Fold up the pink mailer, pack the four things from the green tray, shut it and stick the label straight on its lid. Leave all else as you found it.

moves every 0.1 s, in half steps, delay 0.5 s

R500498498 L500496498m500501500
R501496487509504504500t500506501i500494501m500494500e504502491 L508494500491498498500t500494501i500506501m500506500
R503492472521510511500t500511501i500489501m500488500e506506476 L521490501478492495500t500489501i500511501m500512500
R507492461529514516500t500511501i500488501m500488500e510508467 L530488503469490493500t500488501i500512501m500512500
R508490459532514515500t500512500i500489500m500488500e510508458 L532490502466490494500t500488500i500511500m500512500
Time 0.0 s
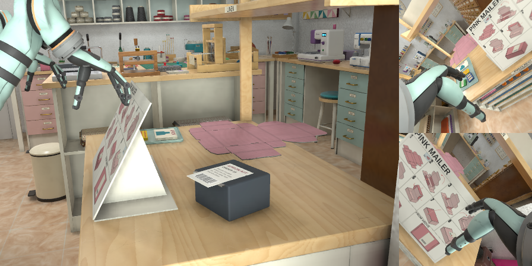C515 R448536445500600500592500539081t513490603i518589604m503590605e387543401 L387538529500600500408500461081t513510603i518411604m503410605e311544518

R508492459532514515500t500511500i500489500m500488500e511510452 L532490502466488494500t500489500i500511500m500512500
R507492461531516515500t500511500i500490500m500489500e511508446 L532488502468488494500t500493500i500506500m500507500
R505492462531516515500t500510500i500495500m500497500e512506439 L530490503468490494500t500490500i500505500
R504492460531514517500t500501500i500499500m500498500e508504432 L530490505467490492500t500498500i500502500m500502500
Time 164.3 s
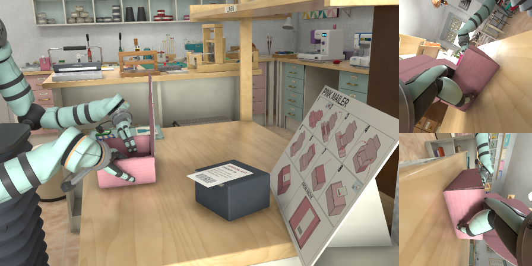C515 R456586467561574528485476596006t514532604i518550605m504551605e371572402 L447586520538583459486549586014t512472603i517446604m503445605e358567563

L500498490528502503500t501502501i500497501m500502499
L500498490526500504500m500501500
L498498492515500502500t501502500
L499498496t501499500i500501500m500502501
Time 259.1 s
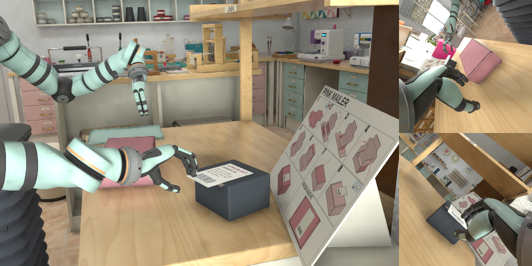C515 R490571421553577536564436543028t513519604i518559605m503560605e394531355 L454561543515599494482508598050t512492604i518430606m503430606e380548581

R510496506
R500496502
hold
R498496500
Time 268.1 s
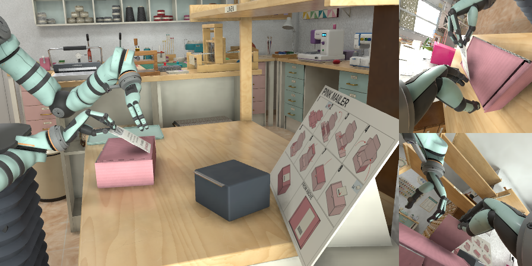C515 R441561487592532524535406494000t513534603i518541605m502542603e378572404 L458564511534594503488501599050t512492604i518430606m503429606e385557561

R494512501 L496516491
L496516499502500500500
R498498499 L498514500i501497500
L500512502i502496500
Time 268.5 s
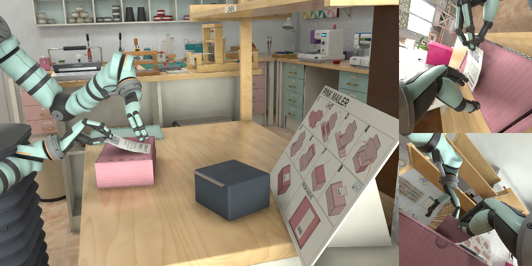C515 R439566486592532524535406494000t513534603i518541605m502542603e375572404 L460569498533594508488496599050t512492604i518430606m503429606e389558552

Li502495500
Rt505527485m502489492 L500512502504500501500
Rt504521490i498484492m502491494 Li503494501
Rt501508497i499494497m501497498 Li503493501
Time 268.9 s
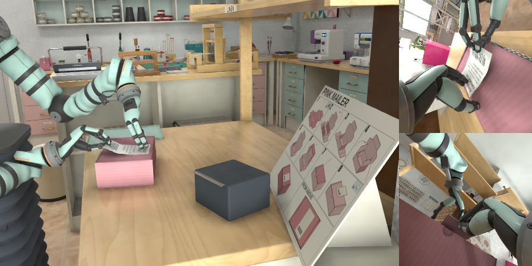C515 R438570486592532524534406494000t513534603i518540605m502542603e374572404 L459572496534594510488494599049t512492604i516432605m503429606e389558550

R498496500t500499500i500501500m499500500
Rt500499500i500501500m499501500 Li504492501
Rt500498500i500502500m499502500
R500496498t501498500i500502500m499503500 Li504491501
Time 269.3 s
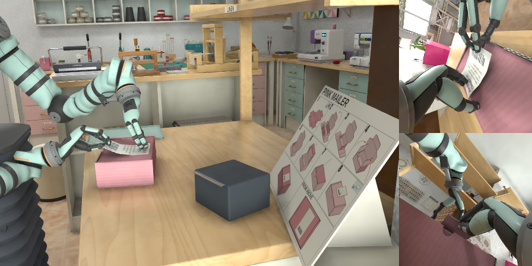C515 R438570486592532524534406494000t513534603i518540605m503542603e374572404 L459572495534594510488494599049t512492604i516432604m503429606e389558550

Rt501495500i500507500m499506500 Li505491501
Rt501492500i500510500m500507501 Li505490501
Rt501492500
Rt501493501m501504502 Li505489501
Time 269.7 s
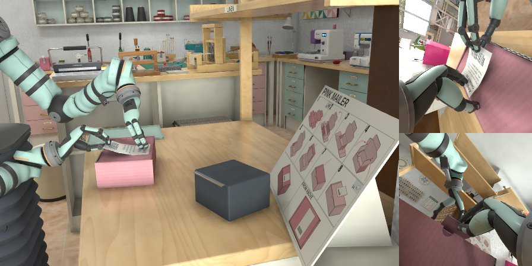C515 R438570486592532524535406494000t512532604i517542605m503543603e374572404 L459572495534594510488494599049t512492604i516432605m503429606e389558550

Rm501502501 Li506489500
Rm501501501 Li506489500
R500496500
Rt502499500
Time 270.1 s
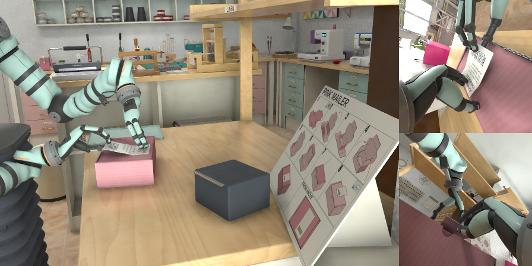C515 R438570486592532524535406494008t512527604i517548605m502549603e374572404 L459572496534594509488494599049t512492604i517432605m503429606e389558550

hold
R500496500t502500500 L498514500i506488499
Rt502501501
R489494499
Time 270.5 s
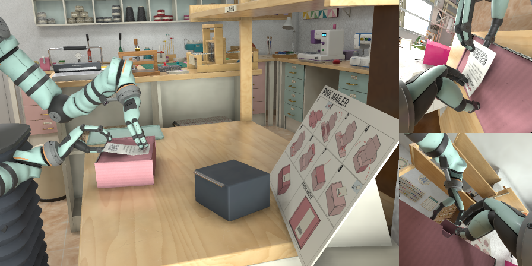C515 R438569486592532524535406494018t512522604i517553605m503552605e374572404 L459572496534594509488495599050t512492604i517431606m503429606e389558550

R479494497t502502500
R472496497t501503500
R474496496t499503500e492498494 Li505490500
R476496496t499503500
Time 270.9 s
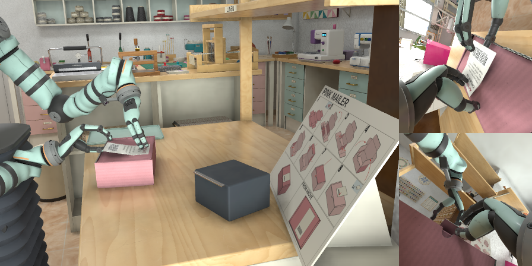C515 R438569486592532524535406494018t512522604i517553605m503552605e374572404 L459572496534594509488495599050t512493604i518430606m503429606e389558550

R478498495
R485498498 Li504491500
hold
hold
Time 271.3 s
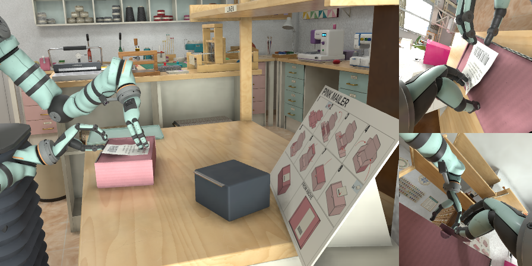C515 R434569486592532524535406494017t514523605i517553605m503552605e371572403 L459572496534594509488495599051t512493604i518428605m503429606e389558550

hold
hold
hold
R501500498
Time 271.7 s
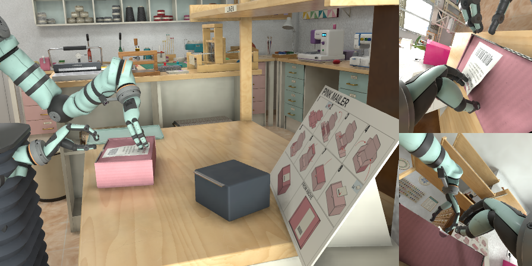C515 R429568486591532524535406494014t513526605i517553605m503552605e370572402 L459572496534594509488495599051t512493604i518429605m503429606e389558550

Li504491500
hold
hold
R515480461513498509500t500495500i500505501m500505500 L501508498508500517500e530478511
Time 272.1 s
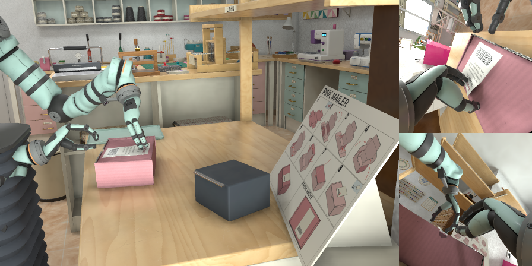C515 R429568486592532524535406494014t513526605i517553605m503552605e370572402 L459572496534594509488495599051t512493604i518429605m503429606e389558550

R528464423527496516500t500489500i500511501m500511500 L503504497514498532500e555456513
R532460412531496519500t500488500i500512500m500512500 L505500497515498535500i504492499
R531462418531498519500 L501500498513498534500i503493499
R531468435531498517500 L485502498510498522500i502494499
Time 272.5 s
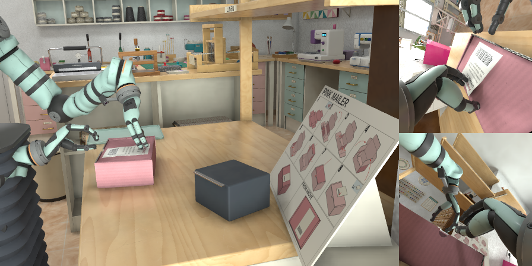C515 R429569486592532524535406494014t513526605i517553605m503552605e370572402 L459572496534594509488495599051t512493604i518429605m503429606e389558550

R530476453531498517500e501484469 L471504499
R529482468531498519500 L463506501i501498500
R531484476531498519500 L461506501i501500501
R533486475531500517500 L463506501i500502501
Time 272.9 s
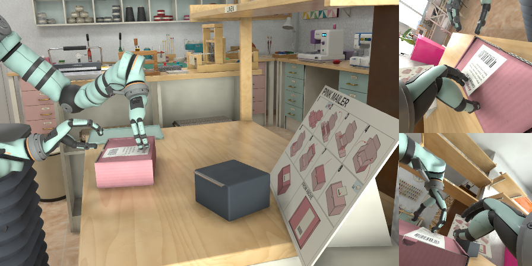C515 R435562471586538533547414478035t513516605i517563606m503563605e369569391 L460571496513598516489486598052t512493604i519427605m503429606e398551551

R533486475531498517500 L463506499i500504501
R533488475530498519500e509492487 L463506499i500505500
R531486476530498519500e511492487 L463506501i501504500
R531486476531498519500e511494487 L463506501i501504500
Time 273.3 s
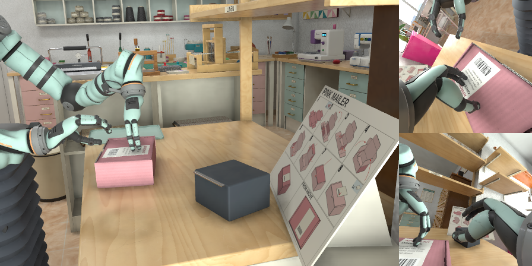C515 R443558461579541545559430461039t513514605i517566605m503565605e368565382 L454571495507598518489483598054t512493604i519423605m503429606e399550552

R531488476531498519500 L463504501
R531488476529498518500 L463504501i501502500e481514505
R533486475529498518500 L465502500
R531486476531498519500 L473488500
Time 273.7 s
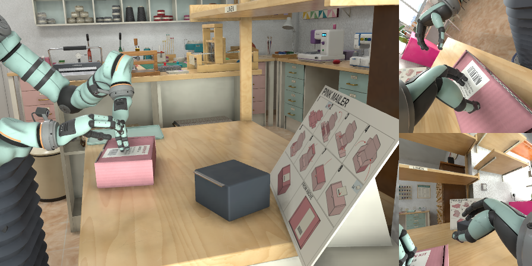C515 R450555456572540557569450447039t513514605i517566605m503565605e369564380 L446572494507598518488483598052t512493604i518427605m503429606e395552555

R531488476530498519500 L482472500500500500500i501499501
R531488476530498519500e514492490 L482470500496502491500i500499500
R532488478531498519500e511494493 L476476502492502483500i499499500
R532488478529498518500e517488487 L467482502490502478500
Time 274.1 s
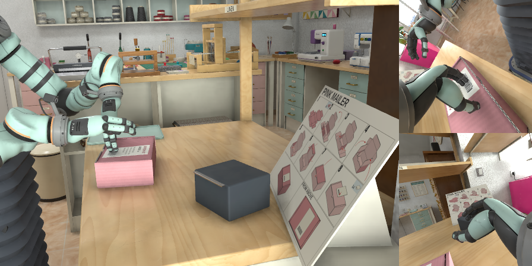C515 R458553451565535567576475440039t513514605i517566605m503565605e371562377 L439572494507598518489483598050t512493604i518431605m503429606e391555557

R531488476529496518500e522482482 L466488502490504478500
R531488476531496519500e517490492 L478492501492502485500
R531488476531498519500e515492494
R532488478530498519500
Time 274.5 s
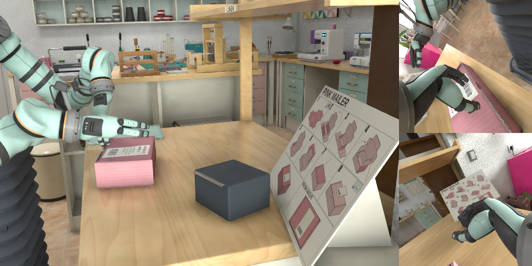C515 R465550446558527576579502439039t513514605i517566605m503565605e374560374 L435567494512598516489485598050t512493604i519430605m503429606e390554559

R532490478530498519500
R531488476529498518500
R528488479529498518500
R516492488517498510500
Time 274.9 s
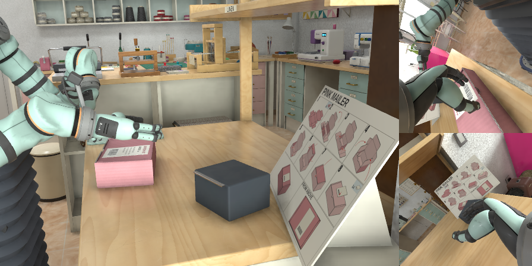C515 R472548441553516583579528445039t513514605i517566605m503565605e378557371 L430565493525596510488493599050t512493604i518430605m503429606e381560560

hold
R498496500500500500500
hold
hold
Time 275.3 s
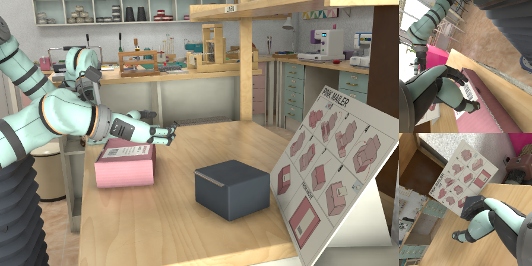C515 R480545436550504587574551455039t513514605i517566605m503565605e383552367 L430565493525596510489493599050t512493604i518430605m503429606e381560560

hold
R497496503 L499498502
R495496505
L497498503
R497498503
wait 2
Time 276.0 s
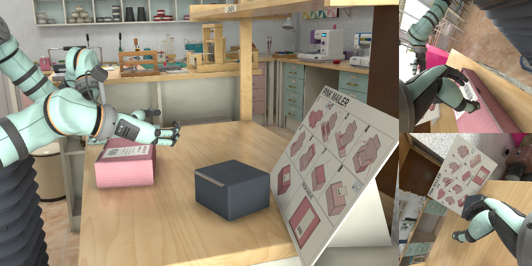C515 R481545435549501587572555459039t513514605i517566605m503565605e384550365 L430565493525596510489493599050t512493604i518430605m503429606e381560560

L520506516508498515500
L541514531513498528500
L543518531509498529500
L535520524506496523500e528482497
L528518514503498514500
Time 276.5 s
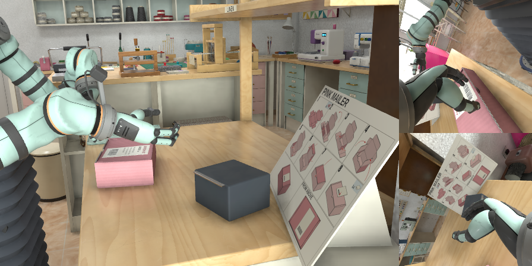C515 R481545435549501587572555459039t513514605i517566605m503565605e384550365 L430565494525596510489493599050t512493604i518430605m503429606e381560560

L524514506501498506500
L530508503
L536500503500500500500
L540500504
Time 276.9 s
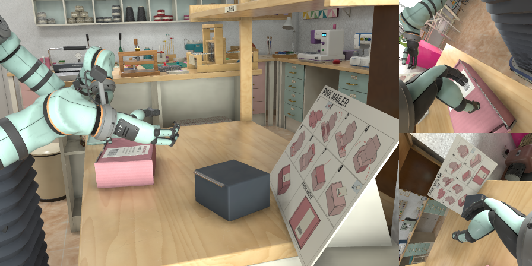C515 R481545435549501587572555459039t513514605i517566605m503565605e384550365 L437569499509598516489485598050t512493604i518430605m503429606e389554563

L542502504m500499500
L542502502e519492477
L542502504i499498500e518490475
L540502504e519488479
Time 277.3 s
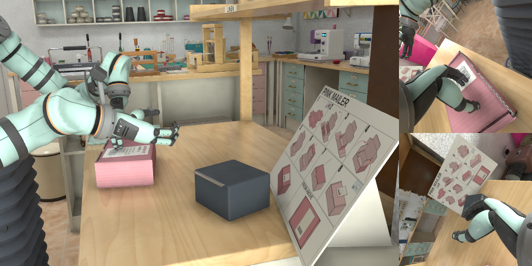C515 R481545435549501587573555459039t513514605i517566605m503565605e384550365 L443572500501598518489482598050t512493604i518430605m504430605e393552560

L537502501
L525502485i499497500m499498500
L509502471
L501502463m499497501
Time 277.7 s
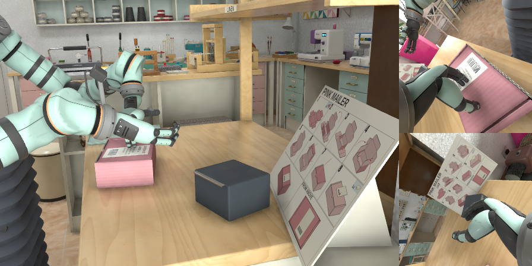C515 R481545435549501587572555459039t513514605i517566605m503565605e384550365 L452572501501599517490483598049t512493604i518431605m504430605e397549557

L498502459i499494501m500497501
L498502459i500494501e511492479
L495502462i500493500e514488488
L480504476501500498500m500497501e500500502
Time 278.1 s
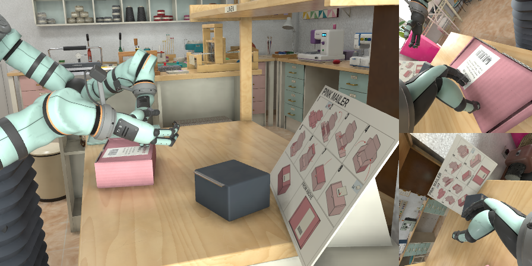C515 R481545435549501587572555459039t513514605i517566605m503565605e384550365 L460572500501599517490483598049t512493604i518432605m504431605e402546552

L465504492501500496500i501492500
L456504498501500496500
L452504499501502498500
L453506501501502498500m501499500
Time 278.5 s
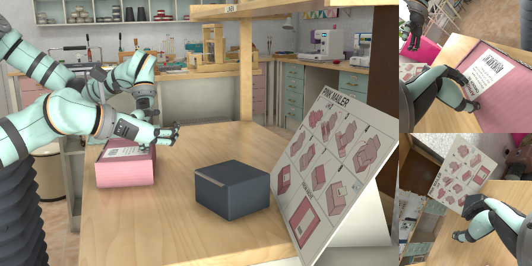C515 R481545435549501587573555459039t513514605i517566605m503565605e384550365 L461571491501598518489483598049t512492604i517433605m503430605e404545548

L455506501i502499500
L455506501504502499500i502501500m501501500
L455506501i502502500
L455504501502500500500i502503500m500502499e477518508
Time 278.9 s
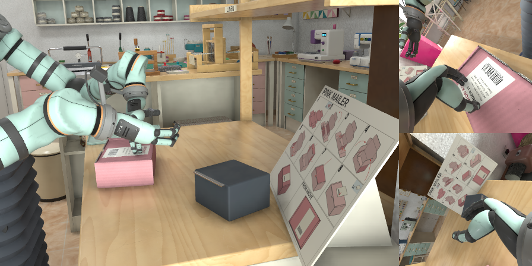C515 R481545435549501587572555459039t513514605i517566605m503565605e384550365 L455571488504598518488483598053t512492604i517426605m503428606e402546550

L457502502502500500500
L466486504502502500500i502502500
L475472506501502498500i501502500
L474472511495502487500i499501500
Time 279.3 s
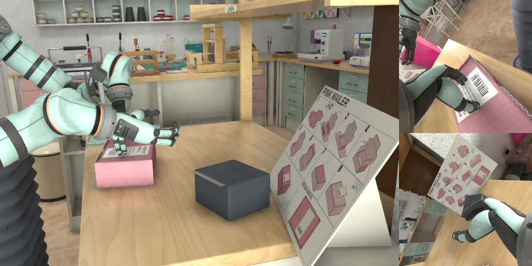C515 R481545435549501587572555459039t513514605i517566605m503565605e384550365 L446572487506598518489483598054t512493604i517425605m504428606e398550554

L467482514488502476500i499501500
L459488516485504471500
L459492516486504470500
L474496511494502483500e452526506
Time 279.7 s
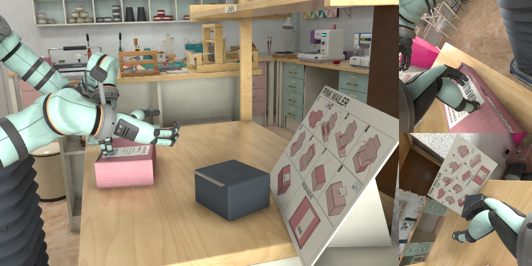C515 R481545435549501587572555459039t513514605i517566605m503565605e384550365 L438571488507598518489482598051t512493604i519428605m504430605e395552556

L493498504499500494500e483510498
Le498502499
hold
L496500501t500502500i500497500m500497500
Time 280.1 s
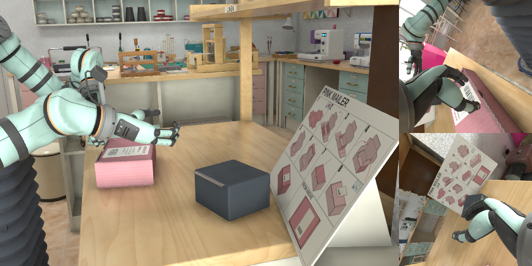C515 R481545435549501587573555459039t513514605i517566605m503565605e384550365 L432567490523597511489492599051t512493604i518429605m504430605e386556561

L490508502498506499500t500508500i500492500m500491500
L486518501495512497500t500513500i500486500m500486500
L486524501495516495500t501516499i500487500m500484501
L488526501497514495500m500489500
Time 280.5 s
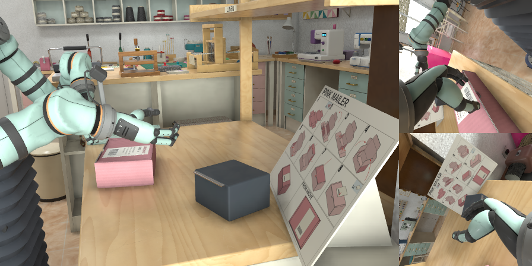C515 R481545435549501587572555459039t513514605i517566605m503565605e384550365 L429566491531595507489496599050t512493604i518429605m504430605e379560562

L492532502498508499500i500495499
L498538500500504500500e473514492
L500538502e475514490
L502538501e478512493
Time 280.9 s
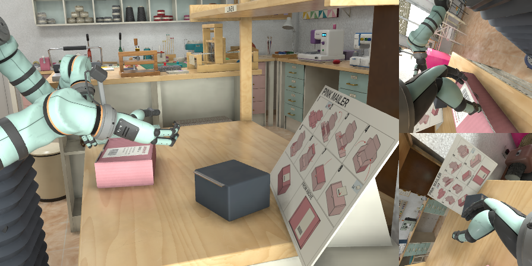C515 R481545435549501587572555459039t513514605i517566605m503565605e384550365 L428569491532595504493498600066t512499605i518421605m504421605e376561563

L509530502e488506495
L517518502e500502494
L526508504
L530502505
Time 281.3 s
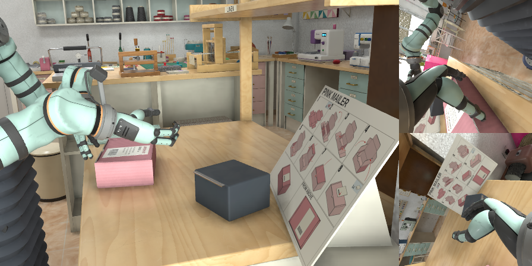C515 R481545435549501587572555459039t513514605i517566605m503565605e384550365 L426577491534594501501499600081t513510603i518412604m504411605e370564563

L537498507500498500500t499500500
L543496508500496498500
L552496510500496498500m499500500
L559496512500496500500e536490489
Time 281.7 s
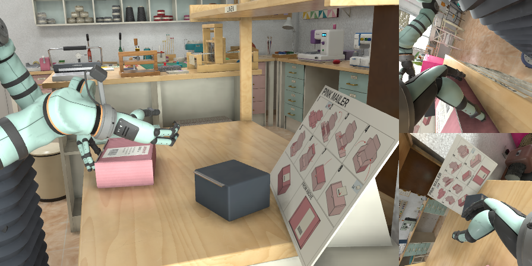C515 R481545435549501587572555459039t513514605i517566605m503565605e384550365 L429584491534594501501499600081t513510603i518411604m504411605e367565561

L563498513500496500500
L565496513500496498500
L564496511500496498500
L565496513500494498500
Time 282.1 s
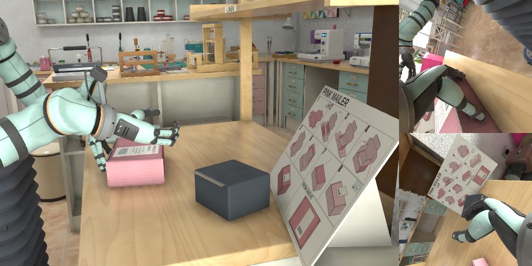C515 R481545435549501587572555459039t513514605i517566605m503565605e384550365 L437584492534594501499499600081t513511603i518411604m504410605e373564560

L565496513
L563496511500496498500
L559496512500496498500e535480477
L554496511500496498500
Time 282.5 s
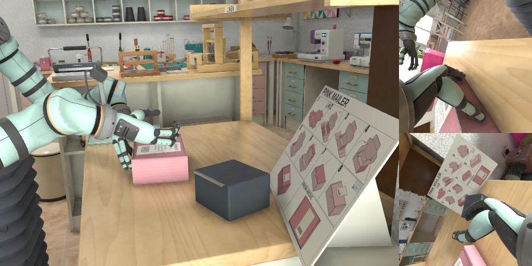C515 R481545435549501587572555459039t513514605i517566605m503565605e384550365 L452584495534594502497499600081t513510603i518411604m503410605e382560558

L543496508500496500500
L531492507502496500500
L505472503
L479450497
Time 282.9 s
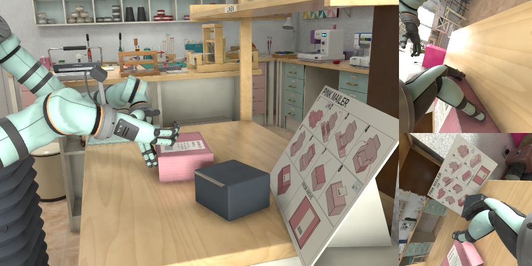C515 R481545435549501587572555459039t513514605i517566605m503565605e384550365 L467584497534594503493500600081t513510603i518411604m503410605e391555555

L468432498
L473426499
L483450498
hold
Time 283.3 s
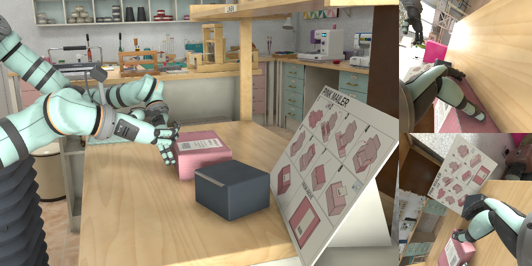C515 R481545435549501587572555459039t513514605i517566605m503565605e384550365 L477584499533594504491499600081t513510603i518411604m503410605e398551551

hold
hold
L482494525496484501500
L465494548492468502500e454528532
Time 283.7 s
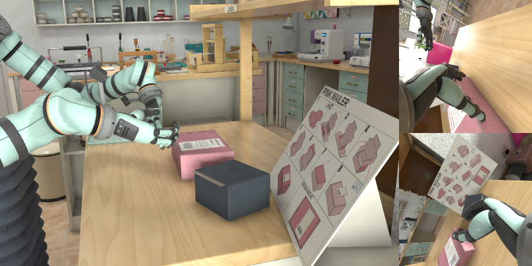C515 R481545435549501587573555459039t513514605i517566605m503565605e384550365 L472571499534594504490499600081t513510603i518411604m503410605e398549556

L458494556492464502500e446530532
L460494555494462501500
L462496555495462503500
L462496555493464504500
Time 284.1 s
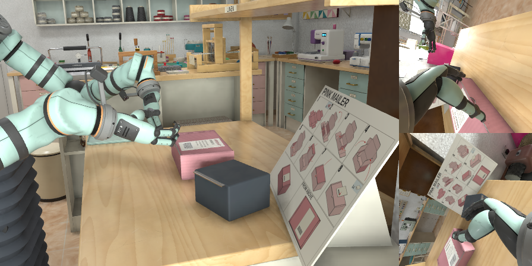C515 R481545435549501587572555459039t513514605i517566605m503565605e384550365 L472569498534594504490499600081t513510603i518411604m503410605e398548556

L462496555493464504500
L462496553495464503500e449518517
L462494553495462503500e450518513
L462494555493462504500e450514514
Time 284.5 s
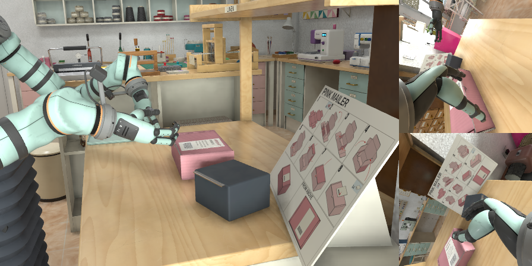C515 R481545435549501587573555459039t513514605i517566605m503565605e384550365 L464568510531595508464504593081t513510603i518411604m503410605e387554564

L462496555495464503500
L462496553495464503500
L462496553494462501500
L462496555494462501500
